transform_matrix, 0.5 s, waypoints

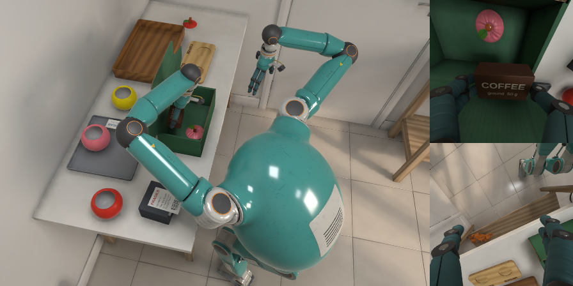R 310 -379 957, 1 0 -100, 0 100 0, 126, tips 0 -75 146, 12 74 147, -12 74 147. L 479 -20 943, 25 14 -96, -50 86 0, 80, tips 0 51 146, 12 -45 147, -12 -45 147. Base. Camera -128 566 1968, 32 -46 -82, -79 -61 3
right matrix: -1.000 -0.001 0.005 0.310 -0.001 1.000 -0.004 -0.379 -0.005 -0.004 -1.000 0.957; gripper: 0.126; thumb: 0.000 -0.075 0.146; index: 0.012 0.074 0.147; middle: -0.012 0.074 0.147
left matrix: -0.827 -0.504 0.250 0.479 -0.484 0.863 0.142 -0.020 -0.287 -0.003 -0.958 0.943; gripper: 0.080; thumb: 0.000 0.051 0.146; index: 0.012 -0.045 0.147; middle: -0.012 -0.045 0.147
base: 0.000 0.000 0.000

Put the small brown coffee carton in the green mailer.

right matrix: -1.000 0.000 0.000 0.310 0.000 1.000 0.000 -0.378 0.000 0.000 -1.000 0.957
left matrix: -0.853 -0.443 0.275 0.498 -0.424 0.897 0.130 -0.034 -0.304 -0.006 -0.953 0.943; gripper: 0.065; thumb: 0.000 0.042 0.146; index: 0.012 -0.038 0.147; middle: -0.012 -0.037 0.147
base: 0.000 0.000 0.001
